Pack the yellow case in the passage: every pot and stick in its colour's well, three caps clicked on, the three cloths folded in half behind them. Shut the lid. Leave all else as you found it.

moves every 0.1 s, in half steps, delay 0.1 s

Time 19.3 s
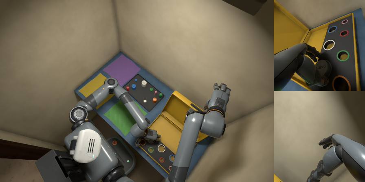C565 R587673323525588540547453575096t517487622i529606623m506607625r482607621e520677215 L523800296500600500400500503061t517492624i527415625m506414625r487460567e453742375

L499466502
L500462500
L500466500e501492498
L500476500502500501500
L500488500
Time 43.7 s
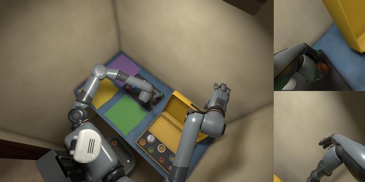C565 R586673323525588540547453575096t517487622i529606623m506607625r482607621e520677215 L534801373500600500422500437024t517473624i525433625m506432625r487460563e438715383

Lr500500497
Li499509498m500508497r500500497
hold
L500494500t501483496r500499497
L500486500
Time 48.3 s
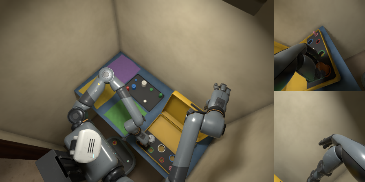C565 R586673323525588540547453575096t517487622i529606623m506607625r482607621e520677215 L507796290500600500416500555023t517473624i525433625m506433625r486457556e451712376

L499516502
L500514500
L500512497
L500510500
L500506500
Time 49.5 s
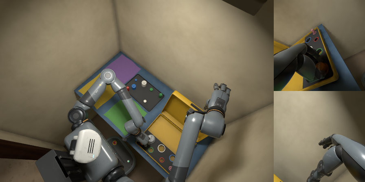C565 R586673323525588540547453575096t517487622i529606623m506607625r482607621e520677215 L507801290500600500416500554024t517474624i525433625m506433625r486457556e452715376

Lt500501500i500499500m500499500
Lt501501500i500498500m500498500
Lt501502500i500498500m500498500
Lt500505500i501494500m500494500r500501502
Lt500506500i501494500r500501505
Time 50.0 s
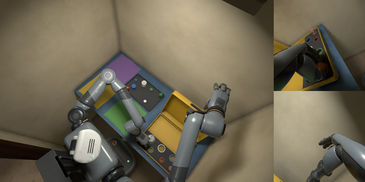C565 R586673323525588540547453575096t517487622i529606623m506607625r482607621e520677215 L507801290500600500416500554030t517477624i526430625m506430625r486457556e452715376

Lt500504500r500501506
Li500499500r500501505
Lr500501505
Lr500501504
Lr500501503
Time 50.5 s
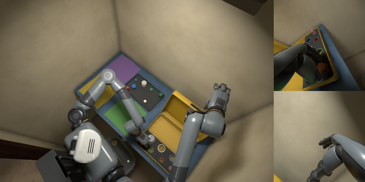C565 R586673323525588540547453575096t517487622i529606623m506607625r482607621e520677215 L507801290500600500416500554039t517481624i526425625m506425625r487459563e452715376

hold
Lr500500501
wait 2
L500494500
L500486500
L500474500
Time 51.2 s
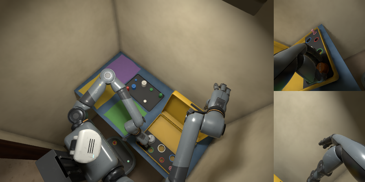C565 R586673323525588540547453575096t517487622i529606623m506607625r482607621e520677215 L507800290500600500416500554039t517481624i526425625m506425625r487460567e452715376

L500468500
L498464499e491470498
L497464500
L500472500
L500482500
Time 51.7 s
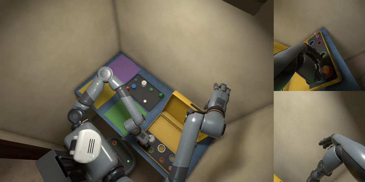C565 R586673323525588540547453575096t517487622i529606623m506607625r482607621e520677215 L507791290500600500416500554039t517481624i526425625m506425625r487460567e449708376

L502490501
hold
L500500500
hold
Lt500501500i500499500m500499500
L501500508500498500500
L503498518500496500500
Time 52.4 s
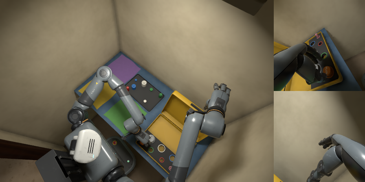C565 R586673323525588540547453575096t517487622i529606623m506607625r482607621e520677215 L507789290500600500416500554040t517482624i526425625m506424625r487460567e449707376

L505498531500492500500
L507496543500490500500
L509496559500486500500
L512494572500484500500
L512494580500482500500
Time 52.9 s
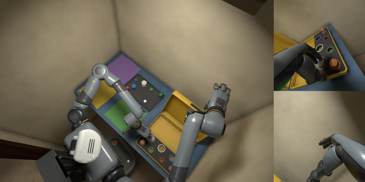C565 R586673323525588540547453575096t517487622i529606623m506607625r482607621e520677215 L509788302500600500411500546041t517482624i526424625m506424625r487460567e442707380

L512494583500482500500
L511494584500480500500
L514494584500480500500
L515496583502480501500
L520496584502480501500
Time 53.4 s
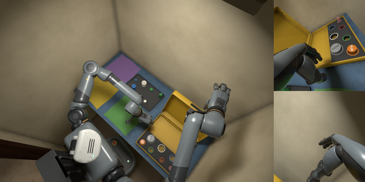C565 R586673323525588540547453575096t517487622i529606623m506607625r482607621e520677215 L513787326500600500404500528041t517482624i526424625m506424625r487460567e426708386

L521496582500478500500e472496505
L524496582500478500500
L528496580501478498500
L532500579500476500500
L536502577500472500500
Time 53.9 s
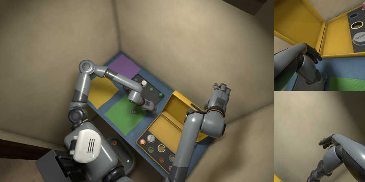C565 R586673323525588540547453575096t517487622i529606623m506607625r482607621e520677215 L519786346500600500400500510041t517482624i526424625m506424625r487460567e421708387

L540502575502472501500
L546502572503472500500
L550504568501470498500e532500494
L551506566501470498500e539502492
L554504566501470498500e543504490
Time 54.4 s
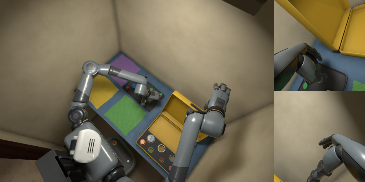C565 R586673323525588540547453575096t517487622i529606623m506607625r482607621e520677215 L532787367500600500402500480041t517482624i526424625m506424625r487460567e428710386

L554506560500470500500
L551506558501472498500
L543506548501476498500
L535504539501480498500
L523502528503486500500
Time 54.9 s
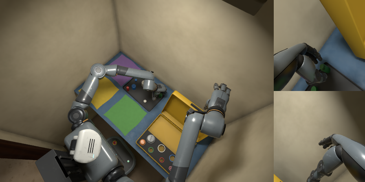C565 R587673323525588540547453575096t517487622i529606623m506607625r482607621e520677215 L544788381500600499409500459041t517482624i526424625m506424625r487460567e437712383

L514500518503492500500
L508500507
L503500503
hold
hold
hold
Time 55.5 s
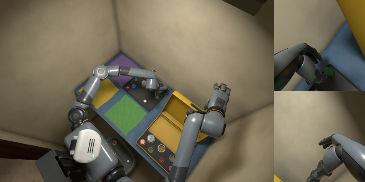C565 R586673323525588540547453575096t517487622i529606623m506607625r482607621e520677215 L547789384500600500411500455041t517482624i526424625m506424625r487460567e441713382

hold
L498504499
L498510499
L498520499
L498526499
L498532499
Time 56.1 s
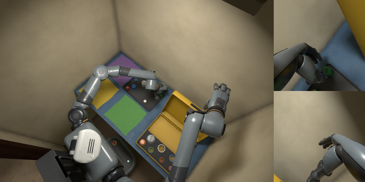C565 R586673323525588540547453575096t517487622i529606623m506607625r482607621e520677215 L546792384500600500411500455041t517482624i526424625m506424625r487460567e441714382

L500534500
L500532500
L500528500
L498522499
L498514499
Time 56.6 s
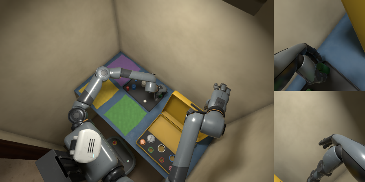C565 R586673323525588540547453575096t517487622i529606623m506607625r482607621e520677215 L546800384500600500411500455041t517482624i526424625m506424625r487460567e443718382

L500506500
hold
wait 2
Lt500494500i499506500m500506500
hold
Li499506500m500506500
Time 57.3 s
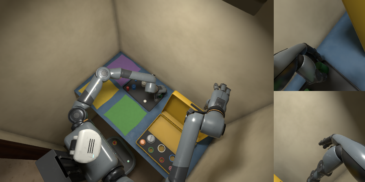C565 R586673323525588540547453575096t517487622i529606623m506607625r482607621e520677215 L546801384500600500411500455033t517478624i526429625m506428625r487460567e443719382

Lt500496500i499506500m500506500
Lt500496500i499506500m500506500
Lt500496500i499507500m500506500
Lt500495500i499507500m500506500
Lt500500499i500501499m500506499
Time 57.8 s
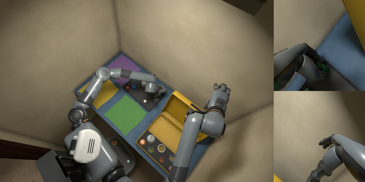C565 R586673323525588540547453575096t517487622i529606623m506607625r482607621e520677215 L546801384500600500411500455021t517474624i525437626m506437625r487460567e443719382

Lt500496499i500504499m500502499
Lt501489497i500506498m500503498r500500498
Lt501485497i499507498m500504498r500500497
Lt501487497
Lm500505498r500500497
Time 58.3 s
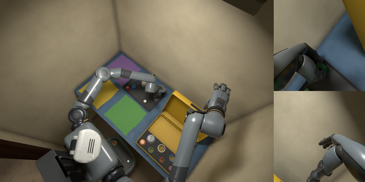C565 R586673323525588540547453575096t517487622i529606623m506607625r482607621e520677215 L546801384500600500411500455019t517474623i525438625m506438625r487460564e443719382

L501494498r500500497
L500486500r500500497
L500474500
L500460500t502488497r500500497
L498446496
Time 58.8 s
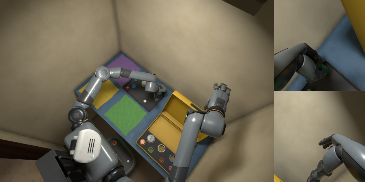C565 R586673323525588540547453575096t517487622i529606623m506607625r482607621e520677215 L546797384500600500411500455019t516474623i525438625m506438625r487460560e442718382

L492434491
L480438474499504502500i499507498r500499498
L464460453499512502500t501487497i499508498e466466505
L455480436500518500500m500506498r500499499e463468505
L450492430500520500500t501485496i499509497m500507497r500498499
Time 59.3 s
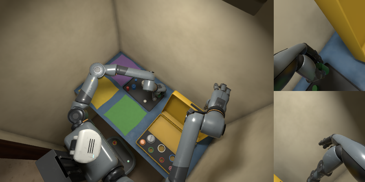C565 R586673323525588540547453575096t517487622i529606623m506607625r482607621e520677215 L540784374500600500408500462019t517473623i525437625m506438625r487458557e434708383

L449500428499518502500t502483496i499510497
L450500427499518502500
L451500425499518502500
L455500424500518500500
L461500420500518500500
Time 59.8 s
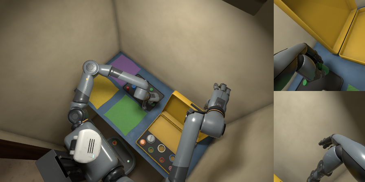C565 R586673323525588540547453575096t517487622i529606623m506607625r482607621e520677215 L528784357500600500403500476018t517473624i525438625m506438625r486457556e428705384

L468500418499518502500
L473500415499518502500e516488490
L479500415499518502500e523486489
L483500413500516500500
L487500412500516500500
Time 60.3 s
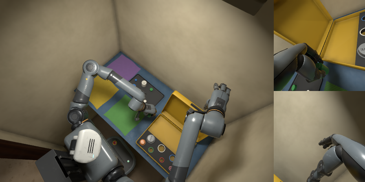C565 R586673323525588540547453575096t517487622i529606623m506607625r482607621e520677215 L520784335500600500400500492018t517473624i525438625m506438625r486457556e429702383

L493498411499516502500
L497500412499516502500
L501500413500514500500
L504500410500516500500
L506498412498514499500
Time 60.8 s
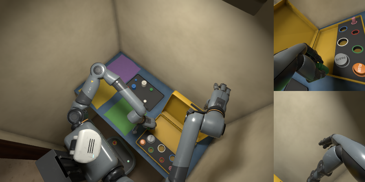C565 R586673323525588540547453575096t517487622i529606623m506607625r482607621e520677215 L520784308500600500400500508018t517473624i525438625m506438625r486457556e445701376

L506500412498514499500
L506500412500514500500e559496454
L507500413500514500500e556498451
L507502413498514499500e552502450
L506510420498514499500
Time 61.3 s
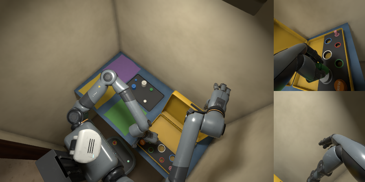C565 R586673323525588540547453575096t517487622i529606623m506607625r482607621e520677215 L521784285500600500402500521018t517473624i525438625m506438625r486457556e460701363

L503524442500510500500
L502536467500506500500
L501538490
L498532499
L500518500
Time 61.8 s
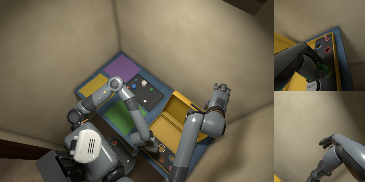C565 R587673323525588540547453575096t517487622i529606623m506607625r482607621e520677215 L522791276499600500403499526018t517473624i525438625m506438625r486457556e467705357

L500506500
hold
hold
hold
L500502500500500497500
L500506500
